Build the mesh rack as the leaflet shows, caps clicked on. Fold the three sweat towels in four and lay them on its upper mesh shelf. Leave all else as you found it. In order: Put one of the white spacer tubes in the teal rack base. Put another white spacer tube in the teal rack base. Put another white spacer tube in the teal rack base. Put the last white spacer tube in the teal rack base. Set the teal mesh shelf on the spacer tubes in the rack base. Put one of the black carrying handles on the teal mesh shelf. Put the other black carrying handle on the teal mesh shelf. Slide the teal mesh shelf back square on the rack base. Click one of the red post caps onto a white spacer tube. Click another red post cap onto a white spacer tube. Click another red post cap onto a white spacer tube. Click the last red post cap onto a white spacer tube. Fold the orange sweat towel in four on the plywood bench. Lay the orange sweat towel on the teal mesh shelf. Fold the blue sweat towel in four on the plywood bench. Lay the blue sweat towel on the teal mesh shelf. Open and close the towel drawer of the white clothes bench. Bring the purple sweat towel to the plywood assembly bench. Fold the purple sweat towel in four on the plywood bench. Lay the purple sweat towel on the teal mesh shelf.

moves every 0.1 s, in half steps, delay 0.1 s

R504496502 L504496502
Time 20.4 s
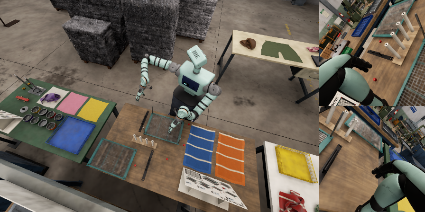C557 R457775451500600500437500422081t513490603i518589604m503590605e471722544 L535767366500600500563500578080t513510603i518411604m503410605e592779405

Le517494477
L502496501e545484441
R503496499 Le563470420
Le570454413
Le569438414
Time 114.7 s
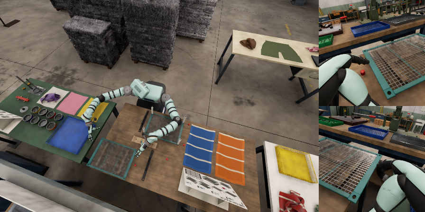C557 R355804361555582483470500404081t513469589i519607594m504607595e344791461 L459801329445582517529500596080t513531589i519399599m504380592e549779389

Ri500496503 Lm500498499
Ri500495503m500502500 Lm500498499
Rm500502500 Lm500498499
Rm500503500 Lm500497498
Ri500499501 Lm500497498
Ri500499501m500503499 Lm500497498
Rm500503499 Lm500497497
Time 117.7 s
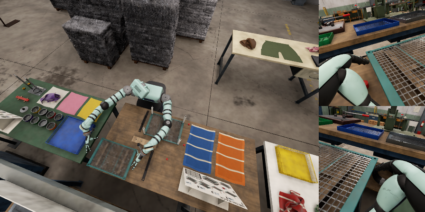C557 R351814338553581477464497407081t513469589i519600599m504628587e359794439 L450814307444582513524502597080t513531589i519399599m504371585e526787384

R503538497m500503496 L497540497
R506540501m500503496 L498540504
R509536504m500503496 L497538507e489520500
R509528504m500503496 L497532507
R507520503 L498520506
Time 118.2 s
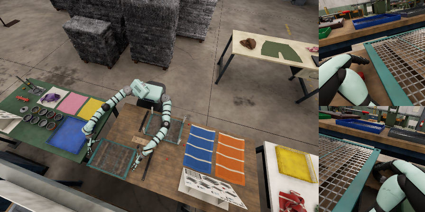C557 R351826336553582477464497407081t513469589i519600599m504630585e361799437 L448826306444582511523503597080t513531589i519399599m504371585e522793384

R509512504 L499512506
R507504505m500501499 L501506507
L502500505
hold
hold
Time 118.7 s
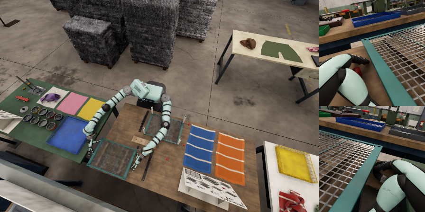C557 R352828336553582477464497407081t513469589i519600599m504631583e361801438 L447829306443582511523503597080t513531589i519399599m504371585e522795384

R505496504
hold
L503496508
hold
L504494506
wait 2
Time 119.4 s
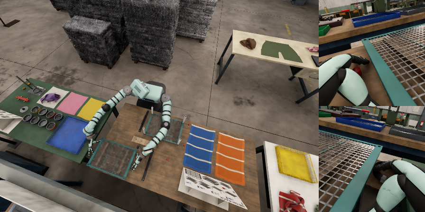C557 R352829336553582477464497407081t513469589i519600599m504632583e361802438 L447829306443582511523503597080t513531589i519399599m504371585e522795384

hold
R507496505 L499496508498500499500
R510494507499502502500 L495494511
R512494507 L496494509
Re501496498 L497494507
R505494504
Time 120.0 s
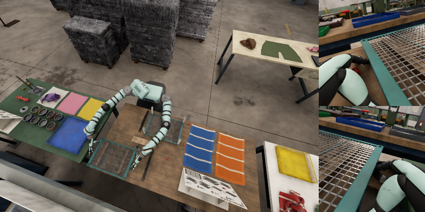C557 R354828336552582476463497407081t513469589i519600599m504632583e359802439 L446828307444582511523503597080t513531589i519399599m504371585e523794384

R505494504
hold
Ri500503498
Ri501504498
hold
R502496505i500501499
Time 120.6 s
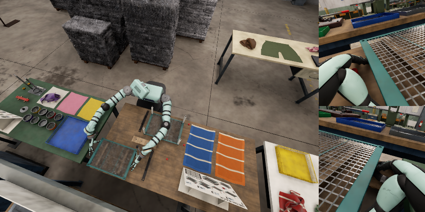C557 R354828336552582476463497407081t513469589i519601599m504632583e358801440 L446828307444582511523503597080t513531589i519399599m504371585e522794384

Ri500499501
hold
hold
R505496504
R507496503 L499496506
R507496503 L497496507
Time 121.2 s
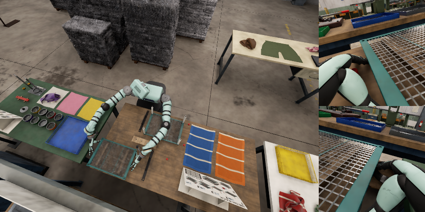C557 R354828336552582476463497407081t513469589i519602598m504632583e358801440 L446828307444582511523503597080t513531589i519399599m504371585e522794384

R510496502 L497496507
Ri500499501 L497496507i500497498
Ri501498501 Li501496497
R507496503i502497502 Li503496497
Ri504500500 L497494507i504496498
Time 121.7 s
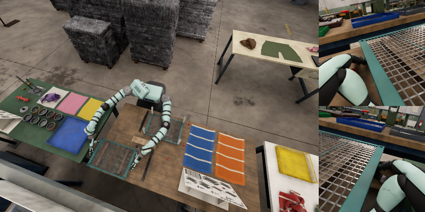C557 R355828336552582476462497407081t512469589i518601599m504632583e358801440 L445828307444582511523503597080t512531589i518398598m504371585e522794384

R508494501i505504498 Li506496498
Ri506503498
R509494504
hold
hold
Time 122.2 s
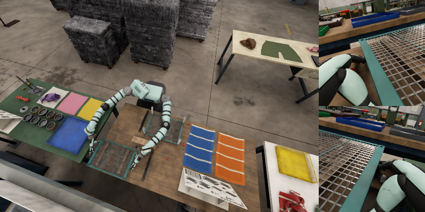C557 R355828336552582476462497408081t512469589i519602598m504632583e358801440 L445829307444582511523503597080t512531589i519395596m504371585e522794384

hold
R510494502 L497494507
hold
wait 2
R510490502 L496490509
R510488502 L496486509
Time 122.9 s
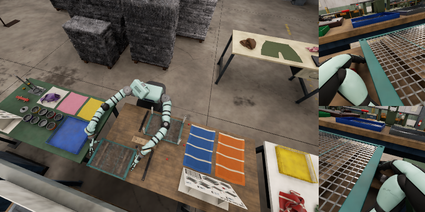C557 R355828336552582476462497408081t512469589i519602598m504632583e358801440 L445829307444582511522503597080t512531589i519395596m504371585e522794384

R510482502 L496482509
R512478503i501502499 L496478509
R512476503i501504497 L496474509
R509474504i503504497 L496474509
R509474504i506503498 L498474510
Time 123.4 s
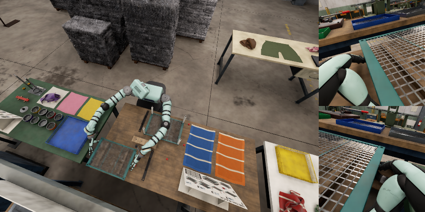C557 R355825336552582476462497408081t512469589i516603597m504632583e358800440 L444825307444582511522503597080t512531589i519394596m504371585e522793384

R512474503i507504498 L498476510
R513476501 L496478509
R510480502 L496480509
R510484502 L496484509
R510488502499498502500 L496488509498502499500
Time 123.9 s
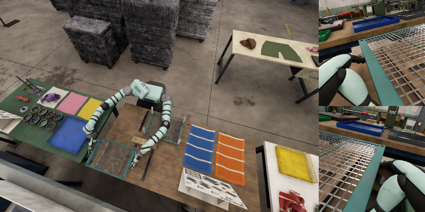C557 R356820336552582476462497408081t512469589i518608594m504632583e358798440 L444820307444582510522503598080t513531589i519394595m504371585e522790384

L496490509
hold
hold
hold
R512488507 L499490513
R513484514 L500484520
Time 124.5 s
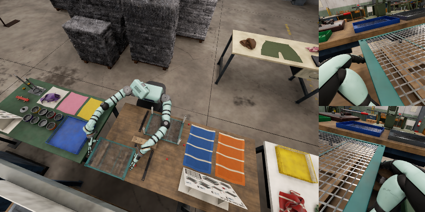C557 R356820336552582476461497408081t512469589i518608594m504632583e358797440 L444820308444582510521503598080t513531589i519394595m504371585e522790384

R517478522 L503476528
R518472529 L507474535
R518472534 L507474540
R519476537 L509476541
R519480537 L510480543
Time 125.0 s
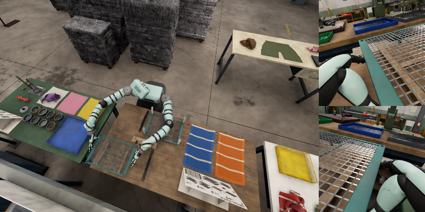C557 R358815342552582475461497408081t512469589i518608593m504632583e352796447 L446815314444582510521503598080t513531589i519394595m504371585e530787384

R520484539 L509482545
R519484541 L509484545
R519484541 L509486545
R520484539 L510486543
R518486538 L510486543e523488508
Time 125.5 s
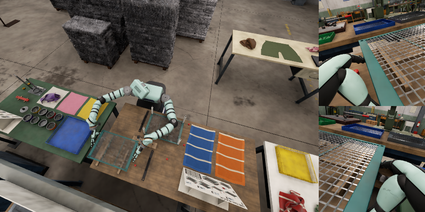C557 R361812353552582475461497408081t512469589i518608593m504632583e346795457 L449812325444582510521503598080t513531589i518394595m504371585e540783386

R518486540 L510488543
R518486540 L510488543
R516488533 L508488538
R515488526 L506488531
R512490518 L503490523
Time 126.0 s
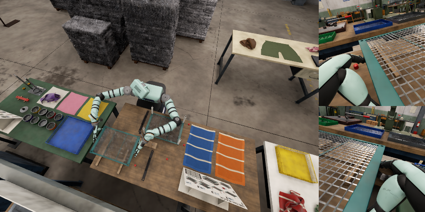C557 R364810362552582475461497408081t512469589i518608593m504632583e342792467 L453810334444582510521503598080t513531589i519394595m504371585e548780388

R510492513 L501492518
hold
hold
R507494503
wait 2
R503496503500500500500 L503496503500500500500
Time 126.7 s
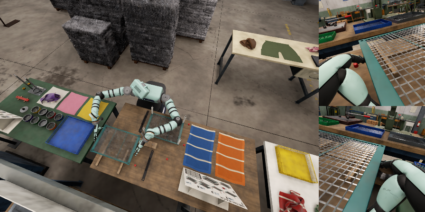C557 R365810365552582476461497408081t512469589i518608593m504632583e341791470 L453810336444582510521503598080t513531589i519394595m504371585e550779389

hold
R504494502
Ri503498502 Li503500500
Ri503497502
Ri503496502 Lt498499501
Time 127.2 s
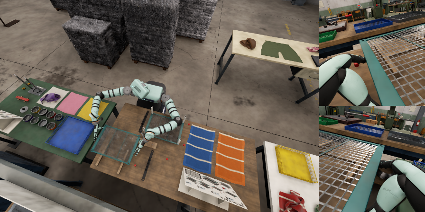C557 R364810365552582476461498408081t512469589i519607594m504632583e341791470 L454810336444582510521502598080t513531589i520395596m504371585e550779389

Lt495493506
Ri503499501 Lt496491507
Li504500500
Ri503500500 Lt499496503
Ri503498501
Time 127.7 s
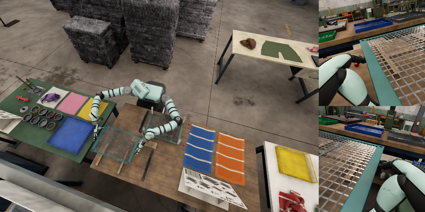C557 R364810365552582476461498408081t512469589i519603597m504632583e341791470 L454810336444582510521502598080t508523596i519395596m504371585e550779389

hold
Ri502498501
Ri502500500
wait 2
Rt495504504
Rt495506506
hold
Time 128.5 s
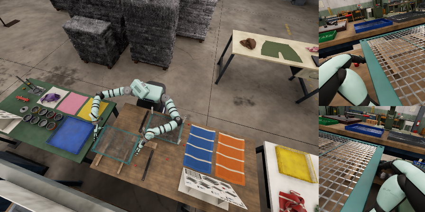C557 R364810365552582476461498408081t511470590i518601598m504632583e341791470 L454810336444582510521502598080t508522597i519395596m504371585e550779389

hold
Rt498502501
Rt497503501
Rt497503502
hold
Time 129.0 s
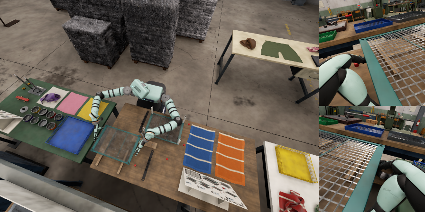C557 R364810365552582476461498408081t505476595i517602598m504632583e341791470 L454810336444582510521502598080t508522597i519395596m504371585e550779389

hold
R506488502 L500490504
R505476504497498501500e506496492 L499478506497502501500e491500501
R507464505e509486493 L499464506e489492504
R506452507497498503500e511474494 L501452509e488478508
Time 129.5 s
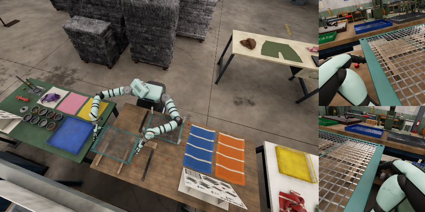C557 R364807365552582475461498408081t503478597i517602598m504632583e341790470 L454808336444582509521503598080t508522597i519395596m504371585e550779390

R507448505e513470490 L501450509e485474509
R506442502e516466487 L500444504e483470510
R506446501e517464490 L499448502498502499500i503501501e482468512
R506454501t500501500e517464492 L498456504e482468512
R504458502e517468492 L500458504i502501501e484470513
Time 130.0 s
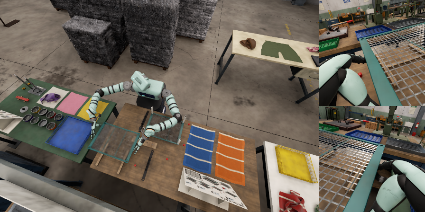C557 R365793366552582475461496408081t503478597i517602598m504632583e344779471 L454793337444582509521504598080t507522597i519396596m504371585e549769393

R504458500497498501500e517468490 L498458504e484470513
R506460501i503498501e517466492 L499460502e482470512
R506462502i503497501e517468490 L500464504i502501501e484472513
R506458501i503497502e520466489 L500460504i502502501e482470512
R506456501e520464489 L499456502e481468514
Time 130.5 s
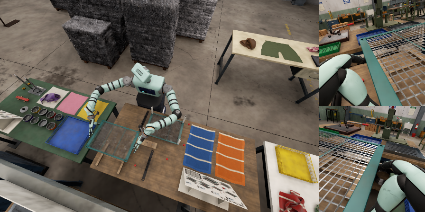C557 R365783366552581474461496408081t503479597i517600598m504632583e348768471 L454783337444582509521504598080t507522597i518396597m504371585e546759397

R506460502e520466489 L498460504e479470513
R506458501e520464489 L498460504e479470513
R506460501e521464487 L499460502e479470513
R506460501500498500500e523466488 L499460502e479470513
R506460501e523466488 L500462504e479470513
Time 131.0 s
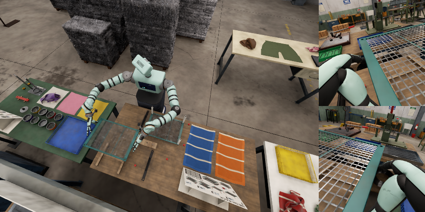C557 R364772365552581474461496408081t503479597i516600599m504632583e352757471 L454772337444582509521504598080t507522597i518398598m504371585e543749401

R506458501e523464488 L500462504500500500500e477472512
R506458501e523464488 L498460504e475472513
R506462501501498503500e523464486 L499460502e473472512
R506466501e523468486 L499466502e473476512
R506474501e524474489 L498476504e475480513
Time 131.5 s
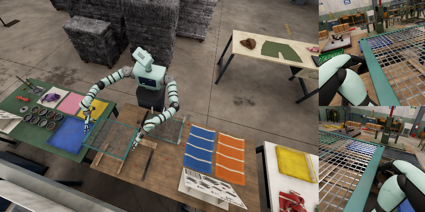C557 R364762365552582475461497408081t503479597i516599599m504632583e357747470 L454762336444582509521503598080t507522597i518398598m504371585e539740405

R506484501e520486489 L499486502500500500500e476492509
R506494501e514498488 Le481504503
R506498501500498500500e509506489 L498500504
hold
L500492504500502500500
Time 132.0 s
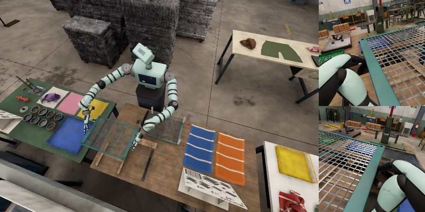C557 R364761365552582476461498408081t503479597i516599599m504632583e360743469 L453761336444582510521503598080t506522597i518398598m504371585e536738407

R507490503
B500501500
B498507500
B495516500
B492527499
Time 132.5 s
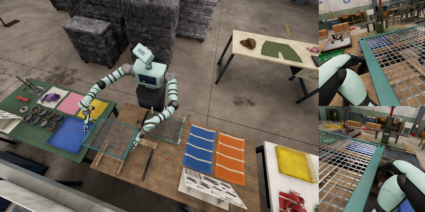C557 R365761365553581476461498408081t503479597i516599599m504632583e361744469 L454761336444582510521502598080t507522597i518398598m504371585e537738407

B489538499
B486546500
B484553500
B483558499
B482560499
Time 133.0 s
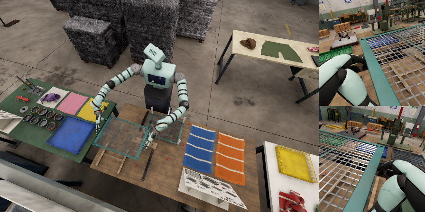C557 R392760365552582476461498408081t503479597i516599599m504632583e384743469 L481760337444582510521502598080t507522597i518398598m504371585e560738407

B481560499
B482560499
B483557499
B484552499
B487545500
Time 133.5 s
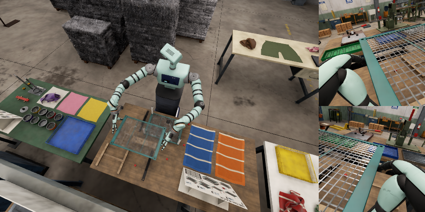C557 R426760367552582475460498408081t503479597i516599599m504632583e418744471 L515760338444582511522502598080t507522597i518398598m504371585e594738408

B490536500
B492526500
B495515500
hold
hold
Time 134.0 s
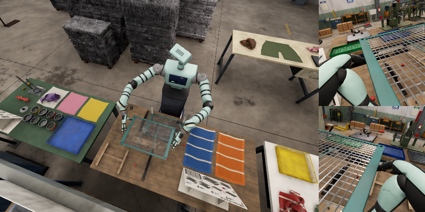C557 R442760367552582475460498408081t503479597i516599599m504632583e437744471 L531760338443582511522502598080t507522597i518398598m504371585e612738408

hold
hold
hold
hold
hold
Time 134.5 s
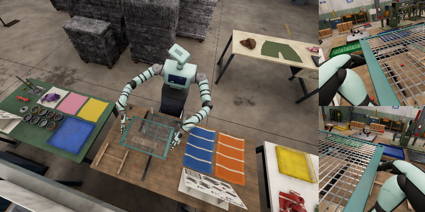C557 R441760367552582475460498408081t503479597i516599599m504632583e437744471 L530760338444582511522502598080t507522597i518398598m504371585e612738408

hold
hold
R509494508 L504496511
R517496516 L512500518
R525498524 L519502528
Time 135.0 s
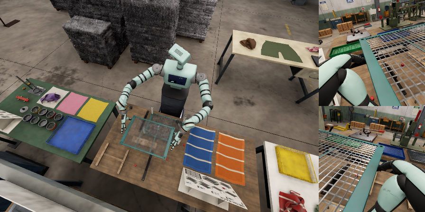C557 R441761368552582475460498408081t503479597i516599599m504632583e436744472 L530761338444582511522502598080t507522597i518398598m504371585e613738408

R532502531 L524502534
R534504537 L526506540500500500500
R534504537 L526506540
R534506537 L526506540
R533506536 L528506540
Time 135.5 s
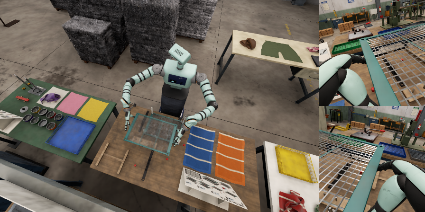C557 R448763376552582475460497408081t503479597i516599599m504632583e431746480 L537763347444582510521503598080t506522597i518398598m504371585e625741410

R534506537502496501500 L528508540i502501501
R534506537 L527508538i502502501
R534506537 L526506540502502501500i501503501
R534506537 L528506540
R534506538 L528508540i502500500
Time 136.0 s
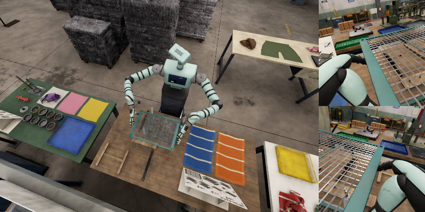C557 R456766385552582476460498408081t503479597i516599599m504632583e428747488 L545767357443582510521502598080t506522597i517400598m504371585e637742413

R532506538 L527508538
R533506536 L527506538
R533506536 L527506538
R533506536 L528508540502500501500
R534504537 L528508540
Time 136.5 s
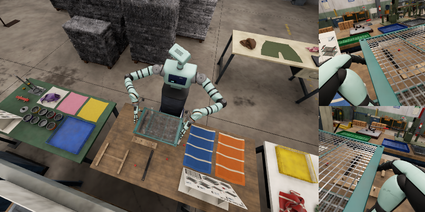C557 R464770395552582476460498408081t503479597i516599599m504632583e425747496 L553770367443582511521502598080t507522597i517399598m504371585e648743418

R534506538502496501500 L527508538
R532506538 L527508538
R533506536 L526506540
R533506536 L526506540
R532506538 L527508538
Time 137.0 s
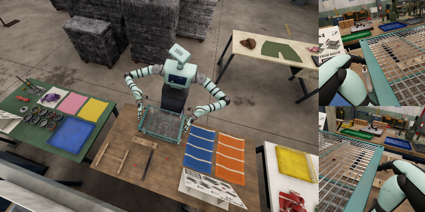C557 R472773404552582477461499408081t503479597i516600599m504632583e424746502 L561773376443581511520501598080t506522597i516399598m504371585e658742425

R533508536 L527510538
R531514533 L525514537
R527520529 L521520531501500498500
R517528521 L515530522
R510536511 L505538513
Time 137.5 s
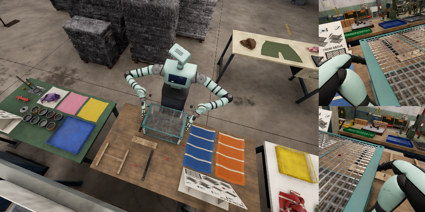C557 R478778413552582477461499408081t503479597i516599599m504632583e423748506 L568779385443582511520501598080t506522597i516399598m504371585e666741432

R507534505 L501536507
R504526502 L498526504
R504518502 L499518502
R504510502 L499510502
L498502504
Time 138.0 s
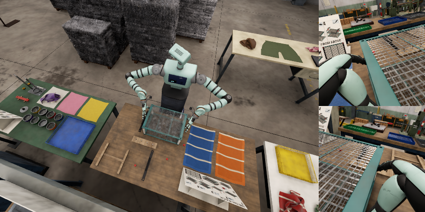C557 R479786413552582478461500408081t503479597i516599599m504632583e424753507 L568787385444582511520500598080t506522597i516399598m504371585e666746433

hold
hold
R503498503 L498496504
L498498504
R504500502 L498500504
R504502502 L498502504
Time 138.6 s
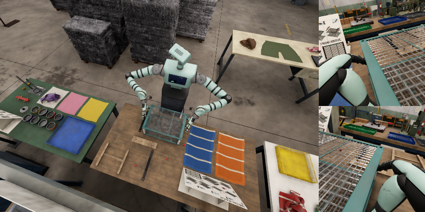C557 R479787413552582478461499408081t503479597i516599599m504632583e424754508 L568788386444582511520500598080t506522597i516399598m504371585e666747433

R504502502 L498502504
R504502502 L498502504
R504502502 L498502504
R504504502 L498504504
R504504502 L498504504
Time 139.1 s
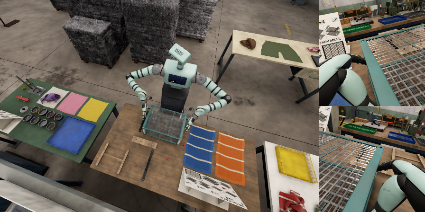C557 R479789413552582478461499408081t503479597i516599599m504632583e424755508 L568790386444582511520500598080t506522597i516399598m504371585e666748434

R504502502 L499504502
R504502502 L499502502
R503502503 L498502504
R503502503 L498502504
R504500502 L498502504
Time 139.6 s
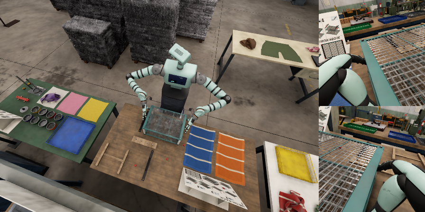C557 R479791413552582478461500408081t503479597i516599599m504632583e425757508 L568792386444582511520500598080t506522597i516399598m504371585e666750434

R504498502
hold
R504496502
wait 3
R504496502 L499498502
R504498502 L499500502
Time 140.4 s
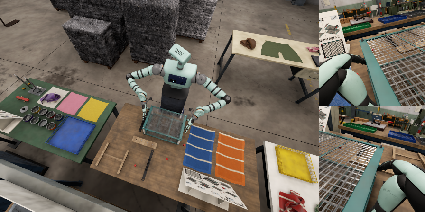C557 R479792413552583478461500408081t503479597i516599599m504632583e425757508 L568793386444582511520500598080t506522597i516399598m504371585e666750434

R504500502 L498502504
R504500502 L498502504
R504502502 L498504504
R504504502 L498504504
R504504502 L498504504
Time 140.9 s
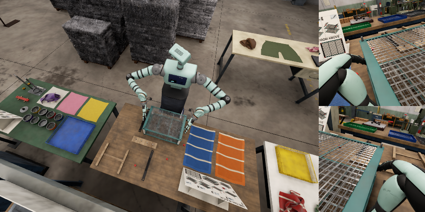C557 R479794413552582478461500408081t503479597i516599599m504632583e425758508 L568795386444582511520500598080t506522597i516399598m504371585e666751434

R504504502 L498504504
R504502502 L498504504
R504500502 L499502502
R504500502 L499500502
R504500502 L498500504
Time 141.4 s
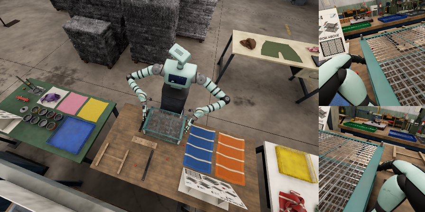C557 R479796413552582478461499408081t503479597i517600599m504632583e426760508 L568796385444582511520501598080t507522597i517399598m504371585e665753434

hold
hold
hold
R494498504 L506498501
R483500508 L514500497
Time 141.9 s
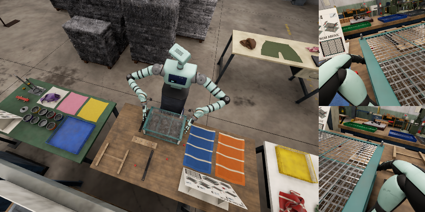C557 R479796413552582477461499408081t503479597i518600599m504632583e426760508 L568797386443582511520501598080t507522597i517399598m504371585e665753434

R469500511499498502500 L524500495e511478505
R462500512501494503500 L532500492e514474508
R474498510500494504500 L527494494499502497500e510482507
Le504492502
hold
